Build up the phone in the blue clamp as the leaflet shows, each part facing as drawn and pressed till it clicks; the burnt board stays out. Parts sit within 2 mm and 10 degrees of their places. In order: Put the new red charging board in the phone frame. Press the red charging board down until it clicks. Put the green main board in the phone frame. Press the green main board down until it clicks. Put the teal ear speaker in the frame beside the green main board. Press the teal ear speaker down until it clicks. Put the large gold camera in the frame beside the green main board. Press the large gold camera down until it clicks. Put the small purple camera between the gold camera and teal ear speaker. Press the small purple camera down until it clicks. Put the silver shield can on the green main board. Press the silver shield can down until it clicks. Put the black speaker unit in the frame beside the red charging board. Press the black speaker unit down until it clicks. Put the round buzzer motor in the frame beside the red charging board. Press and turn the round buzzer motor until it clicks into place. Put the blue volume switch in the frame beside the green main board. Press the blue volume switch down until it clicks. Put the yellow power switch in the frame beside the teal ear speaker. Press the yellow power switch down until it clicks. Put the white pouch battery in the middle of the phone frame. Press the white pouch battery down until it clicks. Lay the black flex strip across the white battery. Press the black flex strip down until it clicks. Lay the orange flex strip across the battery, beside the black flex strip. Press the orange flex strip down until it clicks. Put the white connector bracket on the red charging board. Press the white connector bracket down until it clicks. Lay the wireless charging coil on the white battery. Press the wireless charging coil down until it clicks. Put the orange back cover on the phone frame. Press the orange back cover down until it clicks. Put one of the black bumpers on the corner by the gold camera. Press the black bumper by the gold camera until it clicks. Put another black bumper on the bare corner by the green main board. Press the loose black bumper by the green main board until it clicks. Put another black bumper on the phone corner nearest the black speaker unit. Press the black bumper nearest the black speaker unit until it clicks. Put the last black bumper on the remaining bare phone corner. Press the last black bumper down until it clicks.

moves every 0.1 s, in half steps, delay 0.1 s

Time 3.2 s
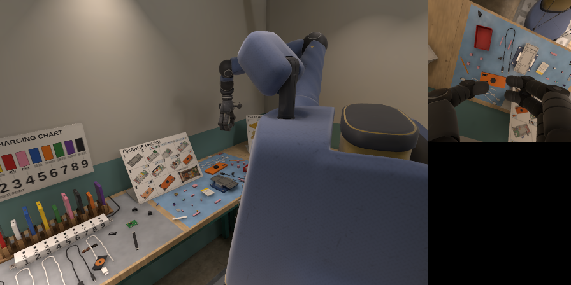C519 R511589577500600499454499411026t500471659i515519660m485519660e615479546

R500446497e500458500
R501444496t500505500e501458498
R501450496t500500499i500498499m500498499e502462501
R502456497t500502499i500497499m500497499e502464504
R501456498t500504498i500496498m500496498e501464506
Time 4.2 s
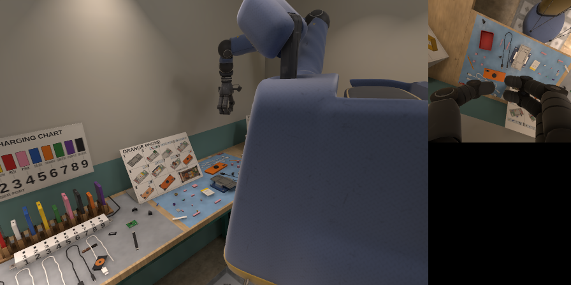C519 R511565577500600499454500411016t500480658i515518660m485518660e614456545

R501454498e501462506
R501452498e502460504
R501452496e502460504
R501452496e500460503
R501454496e500462503
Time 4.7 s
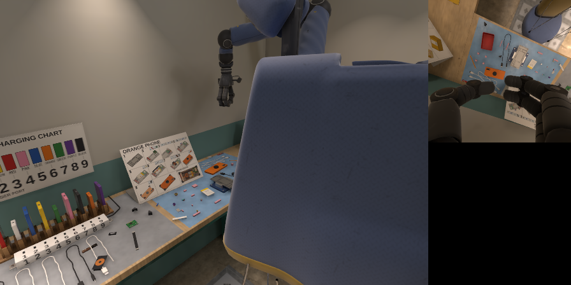C519 R511554577500600499454499411016t500480659i515518660m485518660e615444545

R501454496e502464504
R501456496e501464506
R500454497e501462506
R501452496e500462503
R501456496e502464504
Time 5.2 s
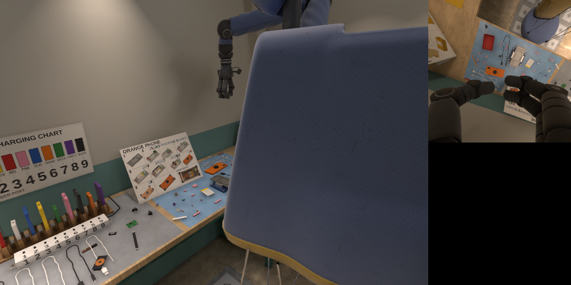C519 R511543577500600499454499411016t500480659i515518660m485518660e614433545

R502454497e502462504
R502452497e502460504
R501452496e500460503
R501454496e499462504
R500454497e499464504
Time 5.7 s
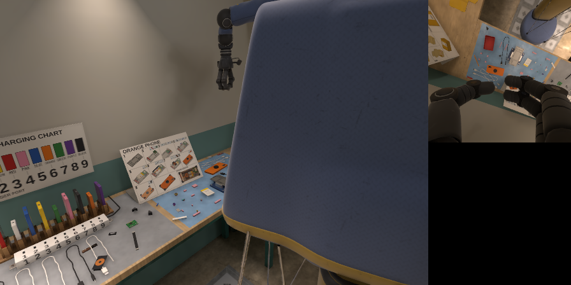C519 R511531577500600499454500411016t500480659i515518660m485518660e614422545

R500456497e501464506
R501454496e502462504
R501454496e502462504
R501452496e500462503
R501456496e501464506
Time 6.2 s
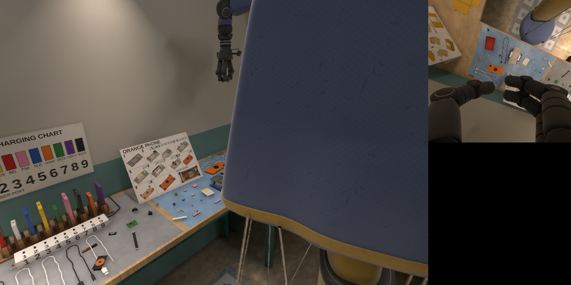C519 R511520577500600499454499411016t500480659i515518660m485518660e614411545

R502458497e501464506
R502466497e501468508
R501472496e501476508
R501480496e501486506
R501488496e500496503
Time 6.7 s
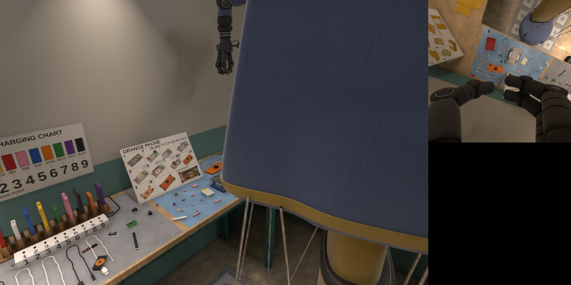C519 R511512577500600499454499411016t500480659i515518660m485518660e614403546

hold
R501494496
hold
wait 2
B496497503
B487490512
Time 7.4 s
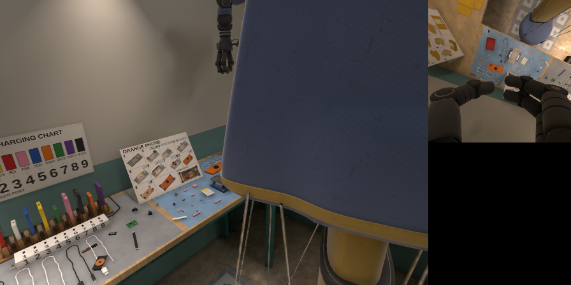C519 R511511577500600499454500411016t500480659i515518660m485518660e615402546

B476480524
B467472533
B461467538
B460466539
B464469536
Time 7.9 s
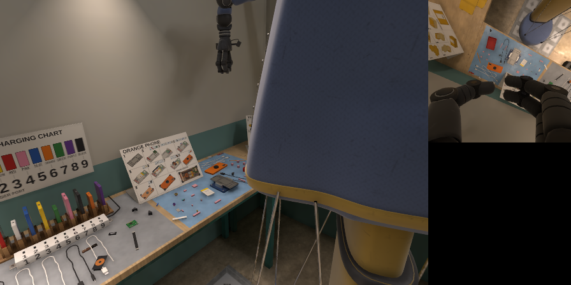C519 R512511577500600499463499407016t500480659i515518660m485518660e618403558

B471476528
B482485517
hold
hold
hold
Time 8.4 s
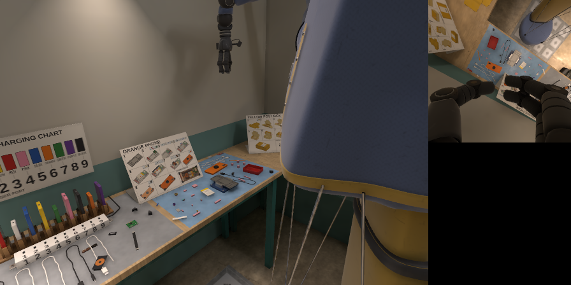C519 R511511577500600500470500405016t500480659i515518660m485518660e617402563

hold
hold
hold
hold
hold
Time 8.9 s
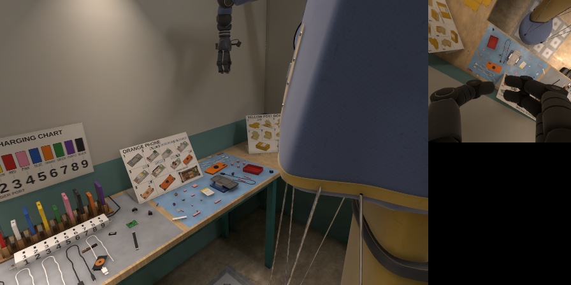C519 R511511577500600499469499405016t500480659i515518660m485518660e618402564

hold
E497504
E488515
E481525
E481524
